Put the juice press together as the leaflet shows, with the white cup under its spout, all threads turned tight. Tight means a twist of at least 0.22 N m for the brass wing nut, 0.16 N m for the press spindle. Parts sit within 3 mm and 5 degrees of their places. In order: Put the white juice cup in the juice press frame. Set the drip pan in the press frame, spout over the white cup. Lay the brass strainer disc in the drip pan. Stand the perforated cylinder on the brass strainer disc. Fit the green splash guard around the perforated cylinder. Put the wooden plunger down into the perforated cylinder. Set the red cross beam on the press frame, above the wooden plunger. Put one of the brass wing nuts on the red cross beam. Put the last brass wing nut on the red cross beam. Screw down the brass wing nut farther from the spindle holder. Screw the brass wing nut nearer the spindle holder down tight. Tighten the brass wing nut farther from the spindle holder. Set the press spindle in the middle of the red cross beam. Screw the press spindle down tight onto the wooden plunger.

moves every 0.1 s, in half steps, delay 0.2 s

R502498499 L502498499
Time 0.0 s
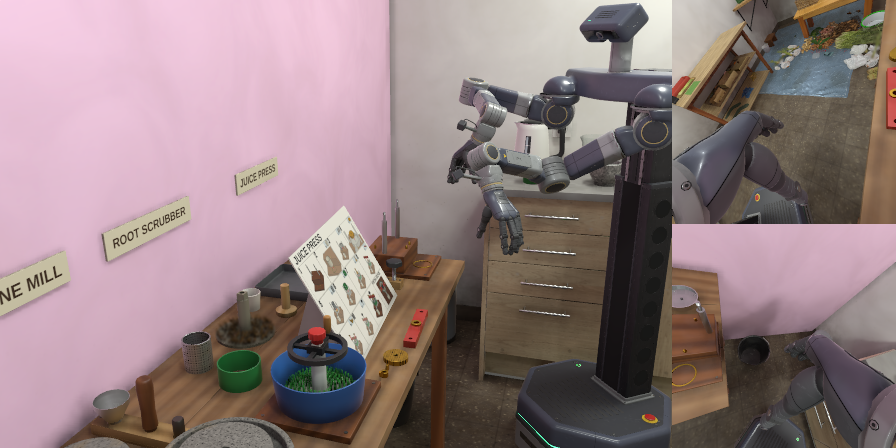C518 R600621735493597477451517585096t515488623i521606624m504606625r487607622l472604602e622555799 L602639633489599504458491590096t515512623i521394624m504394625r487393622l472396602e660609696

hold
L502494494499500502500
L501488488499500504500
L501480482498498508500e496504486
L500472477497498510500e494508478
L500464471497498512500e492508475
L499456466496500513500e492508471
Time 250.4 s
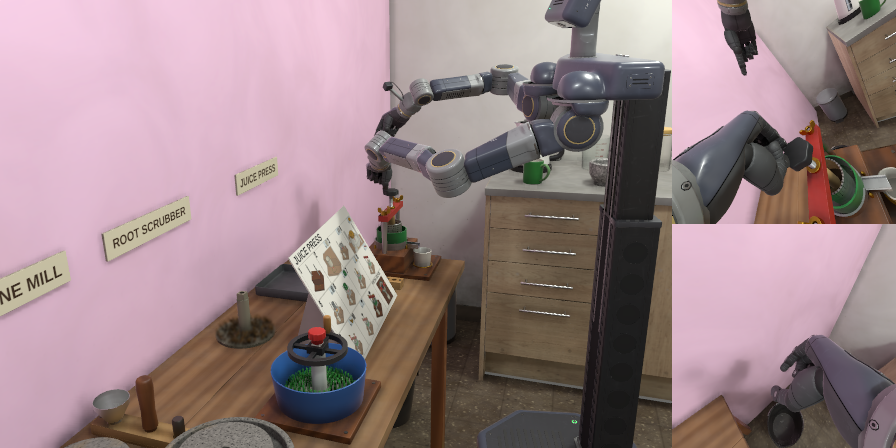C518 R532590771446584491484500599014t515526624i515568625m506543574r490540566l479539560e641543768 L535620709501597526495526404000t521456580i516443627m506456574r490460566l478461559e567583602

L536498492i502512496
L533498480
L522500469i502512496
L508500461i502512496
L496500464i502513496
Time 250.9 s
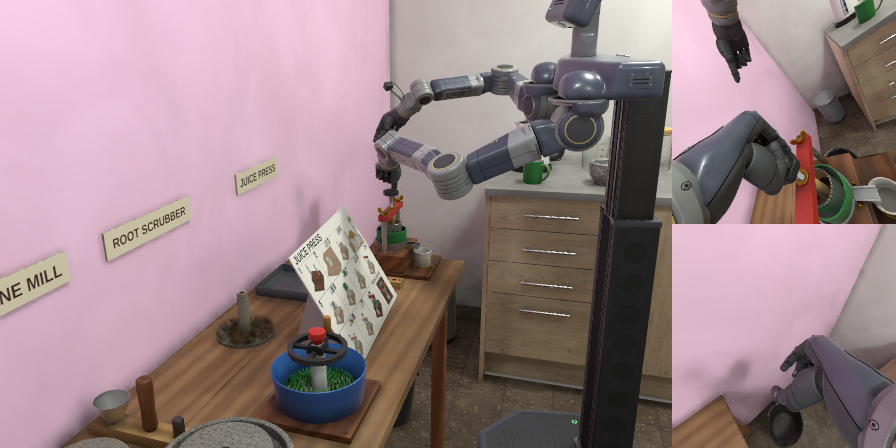C518 R533590771446584491484500599014t515526624i515568625m506543574r490540566l479539560e641543768 L543620709501597526494526404000t521456580i516447626m506456574r490460566l478461559e567585598

L486500473
Li502512495
Li501509496
Li500502499
Li500501500
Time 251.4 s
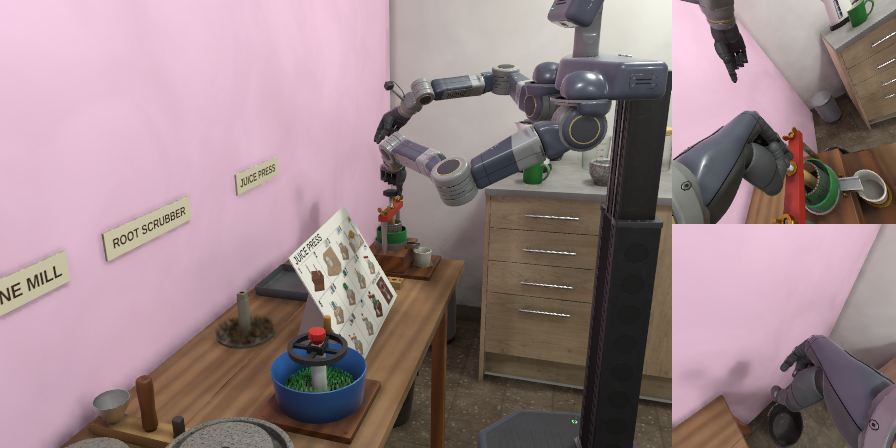C518 R533590771446584491484500599014t515526624i515568625m506543574r490540566l479539560e641543768 L544621703502597526494526404000t521457580i519461621m506456574r490460566l478461559e567587594

Li499498501
Li499496502
L496496498i498494503
L499498488i498492503e499496486
L503496476i498491503
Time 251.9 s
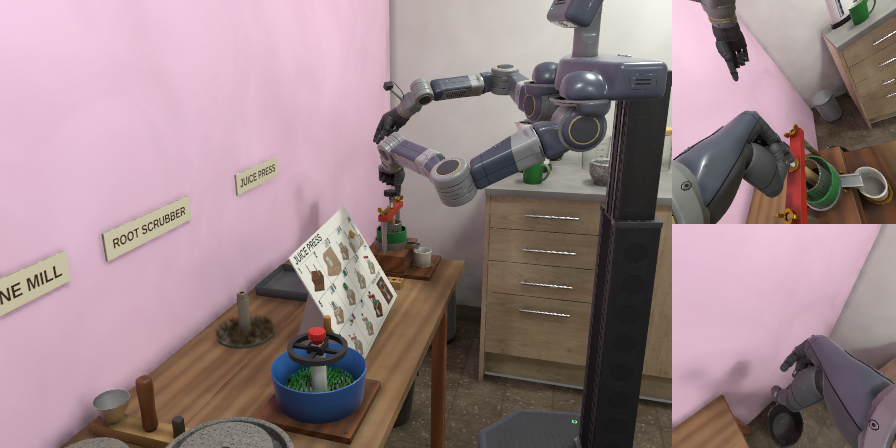C518 R533590771446584491484500599014t515526624i515568625m506543574r490540566l479539560e641543768 L543621703502597525494526403000t521458581i519463620m506456574r490460566l478461559e567587594

L507476478i498492503
L509458483i498494502
L507450490i500498501
L506456494i500499500
L502474498
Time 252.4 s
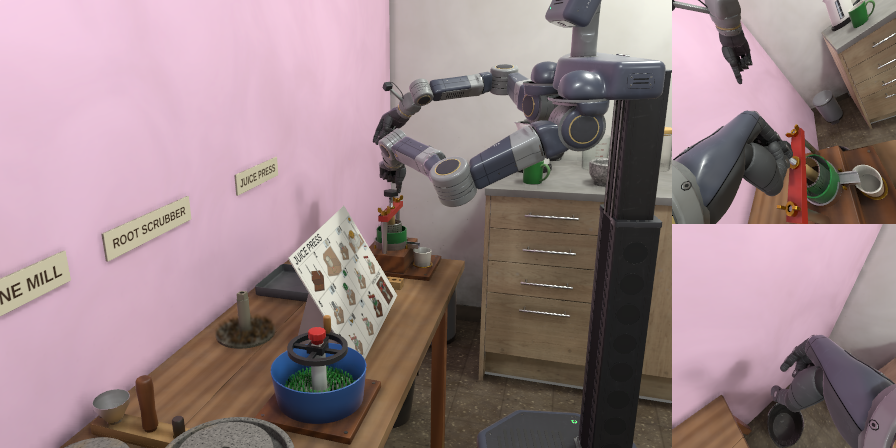C518 R532591771446584491484500599014t515526624i515568625m506543574r490540566l479539560e641543768 L544615699501597526495526404000t521456580i517453624m506456574r490460566l478461559e566584589

hold
L502498498i500500501
hold
Li500502499
Lt500500508i499493502m500501505
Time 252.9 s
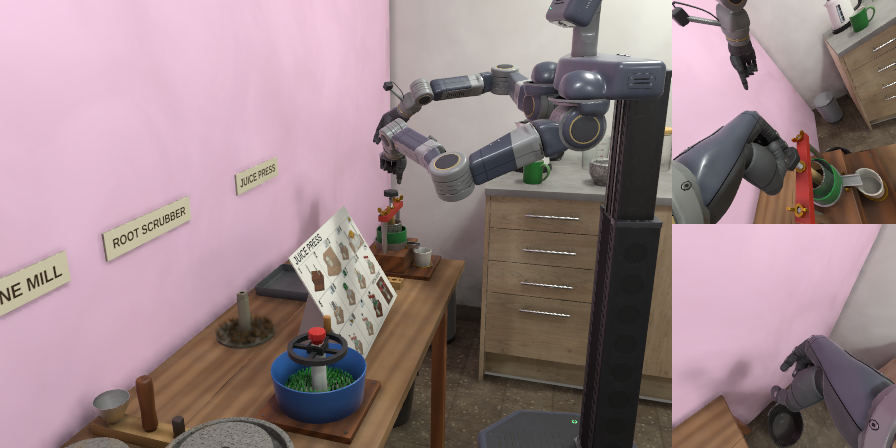C518 R533590771446584491484500599014t515526624i515568625m506543574r490540566l479539560e641543768 L544611699501597526495526404000t521456580i517452625m506456574r490460566l478461559e566582589

Lt498509529i498475505m499497522
Lt495532543i501454504m499475543
Lt495551535i505455500m500451544
Lt496546516i505469497m501442528l501500500
Lt498529501i503480496m501464509
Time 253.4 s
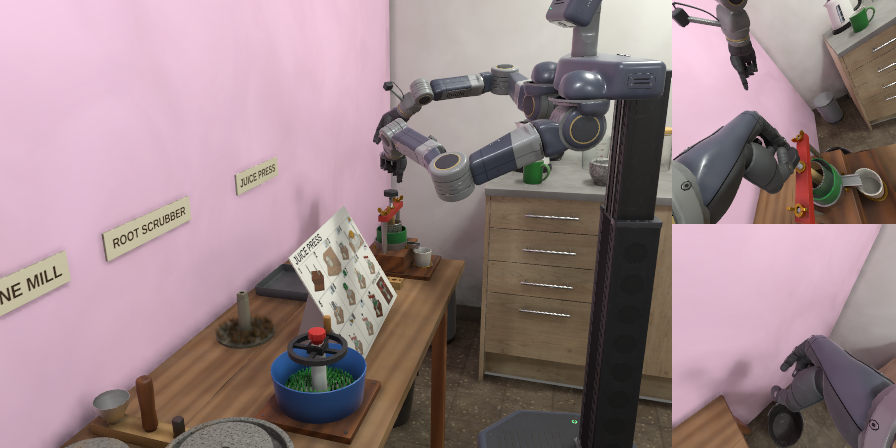C518 R533590771446584491484500599014t515526624i515568625m506543574r490540566l479539560e641543768 L544610699501597526495526404023t518472617i517422629m505446608r490460566l478461559e566582589

Lt499512497i503489497m501480500
hold
hold
hold
L500500500500492500500t500491501i501505501m500506500
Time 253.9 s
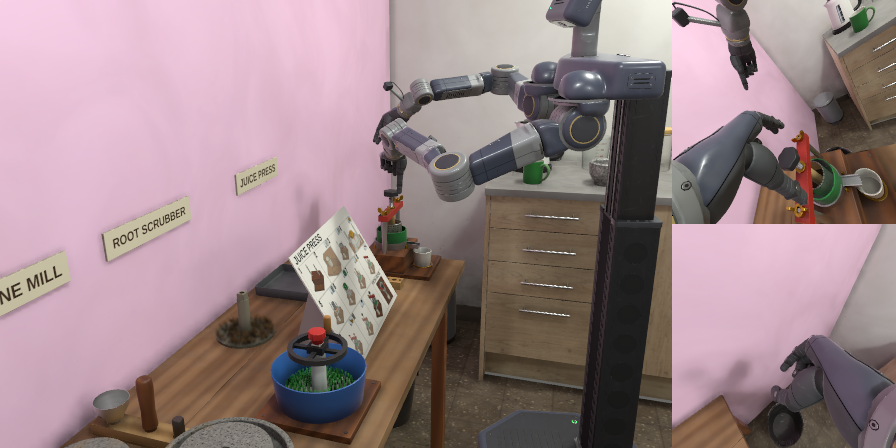C518 R533590771446584491484500599014t515526624i515568625m506543574r490540566l479539560e641543768 L544611699501597526495526404096t515512623i523394624m506394625r490460566l479461559e566582589

L500502500498482500500t500483501i501512501m500513500e494486496
L500502502496474498500t500483501i500513500m500513500
L498500502494468498500t500486500i500512500m500513500
L498502504494466498500t500493500i500511500m500512500
L500502506496464500500t500494500i500503500m500503500r500500499
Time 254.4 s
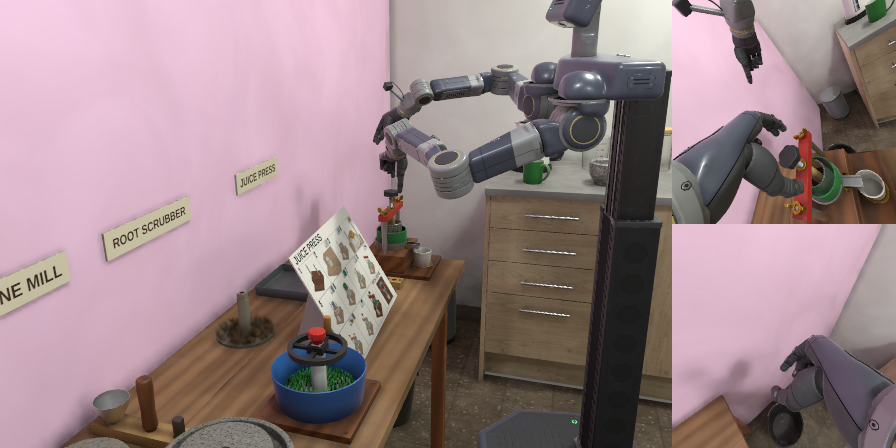C518 R533590771446584491484500599014t515526624i515568625m506543574r490540566l479539560e641543768 L544611700498597523509523403074t515496624i524407625m506406625r490460566l479461559e564579588

L500502506496462498500t501489500i500505500m500504500r500500498l500500498
L498500504494462498500t500497500i500501500m500501500r501500500l501500500
L498500502494462496500t500493500i500505500m500505500r500500499l500500499
L500500502496462496500t500505500i500502500m500502500r500500501l500500501e497488526
L500502502496462496500t500505500i500501500l500500501
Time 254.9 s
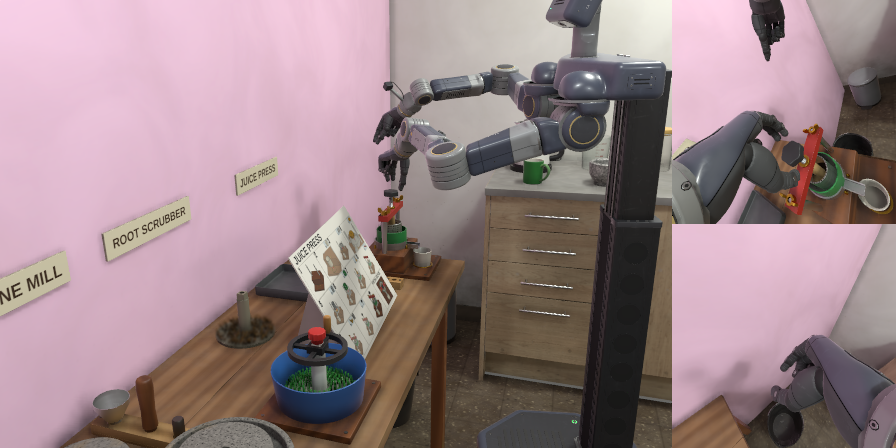C518 R533590771446584491484500599014t515526624i515568625m506543574r490540566l479539560e641543768 L542612701493598516542518411055t515485624i524415625m506415625r490460565l479461559e563575592

L500502502494462496500
L498502502494462496500
L498500504496464496500
L498502504496464496500e502486542
L498502502496462496500
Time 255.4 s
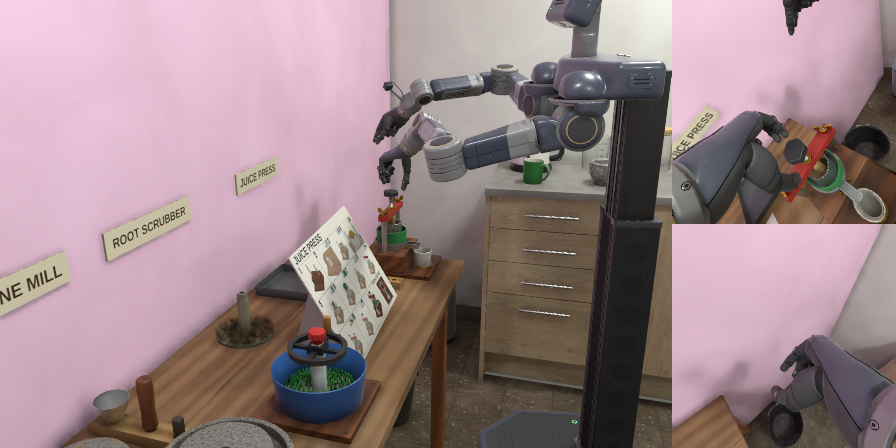C518 R533590771446584491484500599014t515526624i515568625m506543574r490540566l479539560e641543768 L541613702492599509571512431058t515489624i524417625m506417625r490460566l479461560e563573601

L498500502496462496500
L498500502498462494500
L498502502498464494500
L498502502498464494500
L496502504498464494500
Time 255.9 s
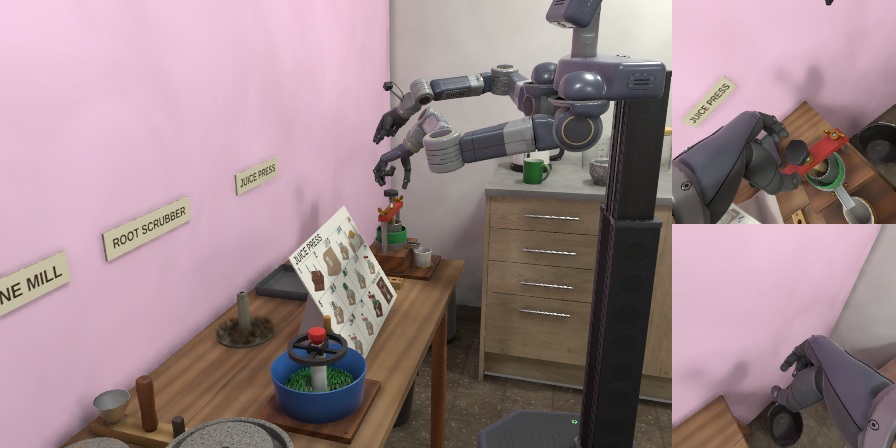C518 R533590771446584491484500599014t515526624i515568625m506543574r490540566l479539560e641543768 L541614704495600503591506460058t515490624i524417625m506417625r490460566l479461560e565571613

L496504504498464496500e517488547
L496508504498466496500
L496514502500472496500
L498524500500484498500
L500530498
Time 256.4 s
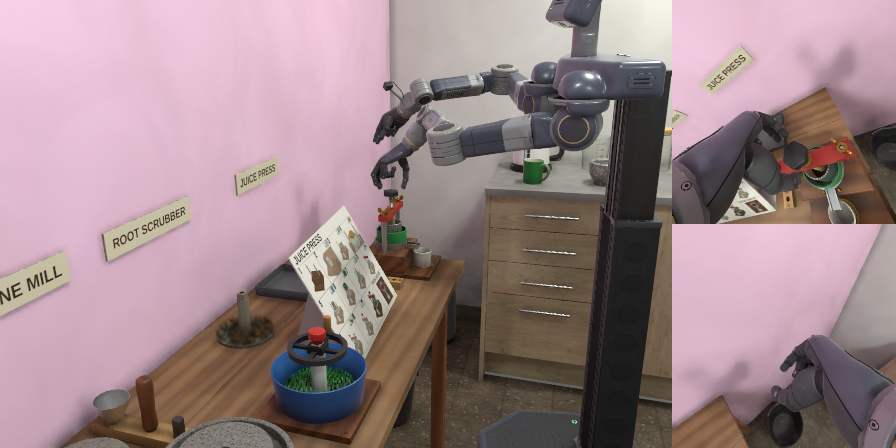C518 R533590771446584491484500599014t515526624i515568625m506543574r490540566l479539560e641543768 L539615705499600500600501491058t515490624i524417625m506417625r490460566l479461560e570570624

L502520498500500500500
hold
hold
hold
hold
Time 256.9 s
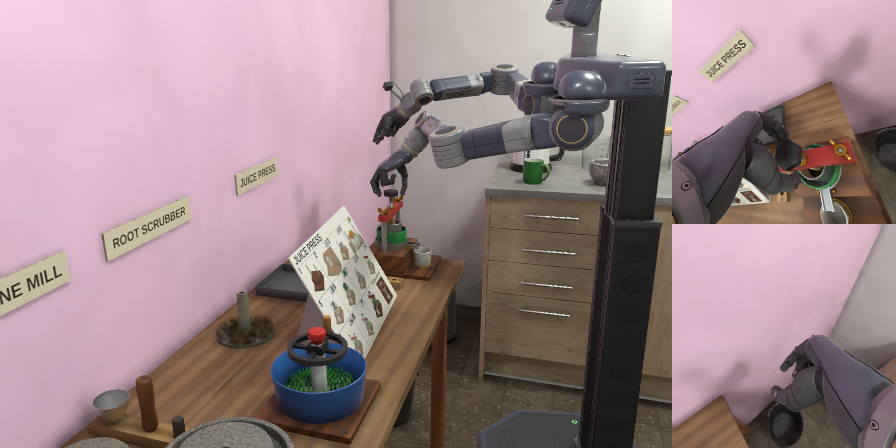C518 R533590771446584491484500599014t515526624i515568625m506543574r490540566l479539560e641543768 L539620706500600500600500496058t515490624i524417625m506417625r490460566l479461560e570572625

hold
hold
L500498498
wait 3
Lt500491500i500509500m500508500
Lt500487500i500512500m500512500
Li500512500m500512500
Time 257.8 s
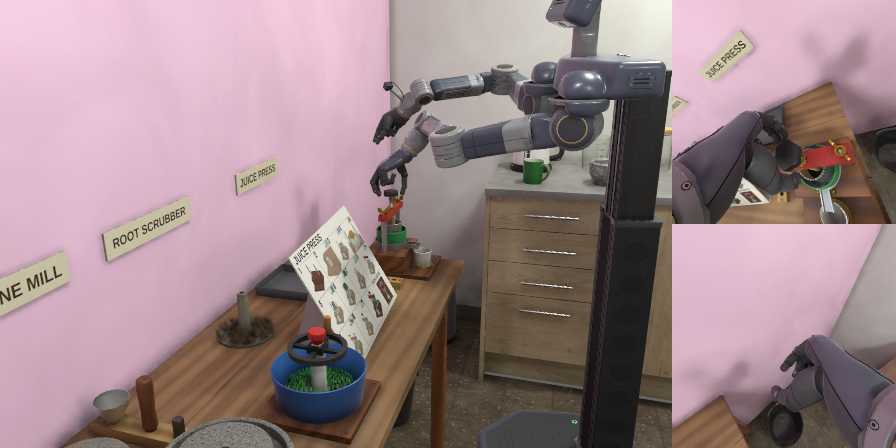C518 R533590771446584491484500599014t515526624i515568625m506543574r490540566l479539560e641543768 L539620706500600500600500496055t515488624i524418625m506418625r490460566l479461560e571572625

Li500511500m500511500
Li499502499m500500499r500500499l500500499
Lt501483496i499506498m500504497r500500497l500500498
Lt502472492i498510497m500509496l501500497
Lr500500497l501499497
Lt503472492i498515497m500514496r500500497
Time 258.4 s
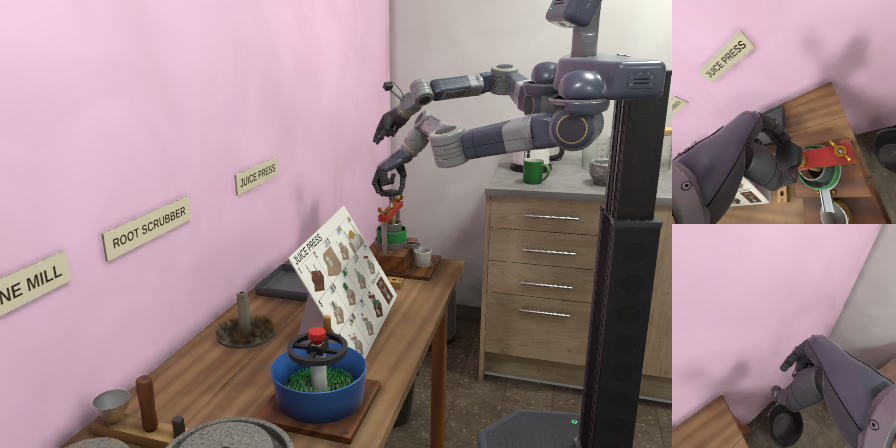C518 R533590771446584491484500599014t515526624i515568625m506543574r490540566l479539560e641543768 L539620706500600500600500496038t515480624i524427625m506427624r490460564l478461558e571572625

L500498496r500500497l501499498
Lr500500497l500500498
Lr500500497l500500498
hold
L502498496500504500500r500499497l500499498
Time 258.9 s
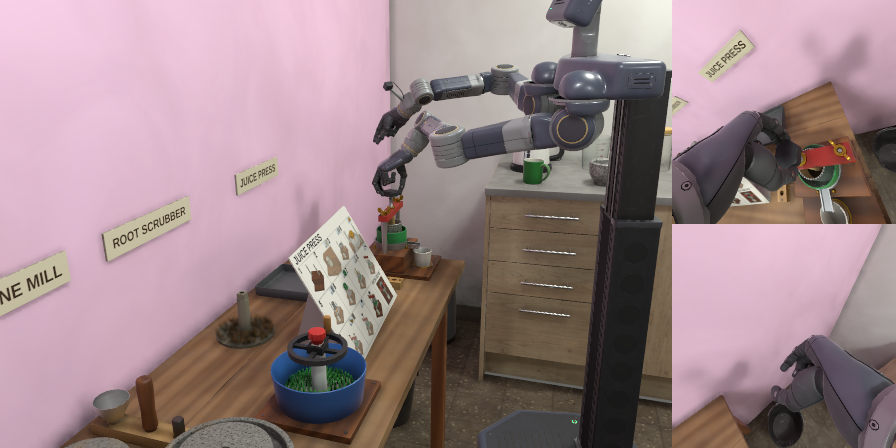C518 R533590771446584491484500599014t515526624i515568625m506543574r490540566l479539560e641543768 L539620706500600500600500495037t515480624i524428625m506428625r490460560l479460554e570572625

L502498496500512500500
L502498496500520500500
L502498498500528500500r500499499l500499499
L502500498500534500500
L502500498500536500500e488502469
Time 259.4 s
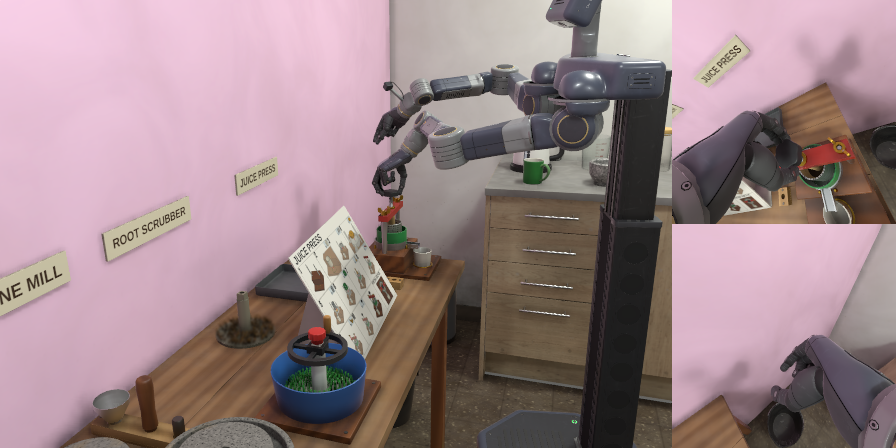C518 R533590771446584491484500599014t515526624i515568625m506543574r490540566l479539560e641543768 L539620706500600500599500485037t517480624i523428625m506428625r490459557l478459552e569572621

L502500498502538500500t499471491i499515496m500512496r499499499
L502498498502538500500
L502498498500538500500t497471491
L502500498500538500500
L502498498500538500500t495472492e493498474
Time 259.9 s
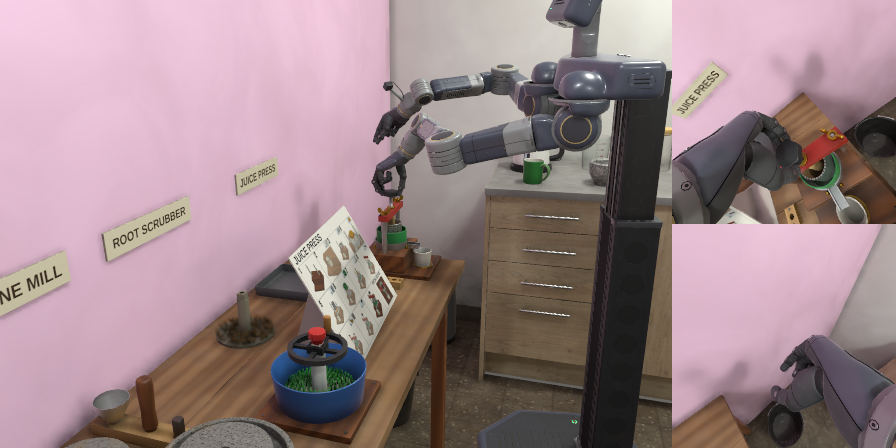C518 R533590771446584491484500599014t515526624i515568625m506543574r490540566l479539560e641543768 L539620705500600500588500453037t519480624i523427625m506429625r490458556l478458551e566574613

L502498498502538500500
L504500498502538500500
L504500500500540500500t492472492m500510497r500499500
L504500500500540500500t489472491
L506500500500540500500t486472491
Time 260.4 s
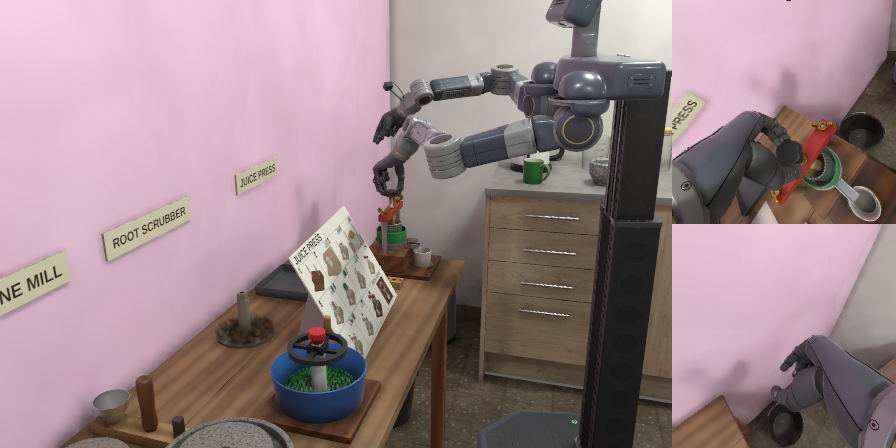C518 R533590771446584491484500599014t515526624i515568625m506543574r490540566l479539560e641543768 L538620705500600500567500426036t524479624i523427625m505430624r490458556l478458551e565575607

L502500496500540500500
L500500494500540500500t485473491m501511496
L493500490500540502500i500510498m501513496e500502498
L491500490500540502500e500498502
L487500489500538500500t486474491i500507498
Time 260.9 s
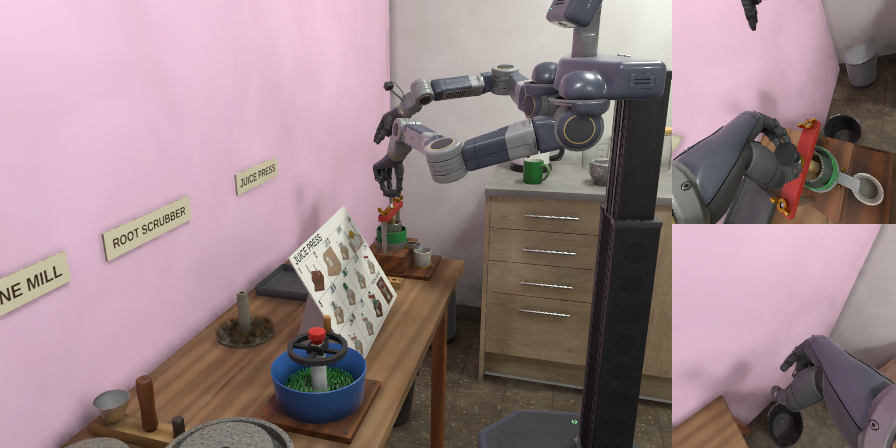C518 R533590771446584491484500599014t515526624i515568625m506543574r490540566l479539560e641543768 L540620707501600500537500407033t521477624i523432624m505428625r490457556l478458551e565576605

L485500491500538500500
L485500491500538502500t484476492i499505499m501515495
L481500491498538502500
L479500491498538502500t495478493i498506499m500513496
L480500493500538502500
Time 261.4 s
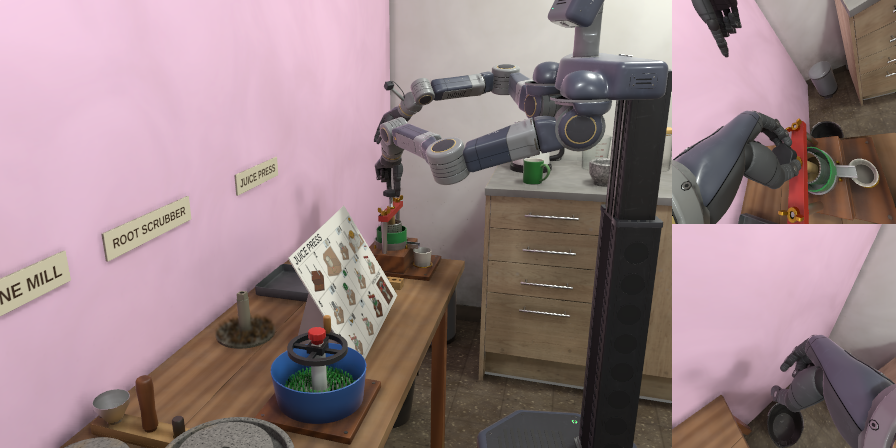C518 R533590771446584491484500599014t515526624i515568625m506543574r490540566l479539560e641543768 L542621706501600501502501400027t523473623i524436624m506428625r490457556l478458551e566577608

L480500493500534502500
L484498493500530502500
L484498493500526502500
L484500493498520502500
L486498493498512502500
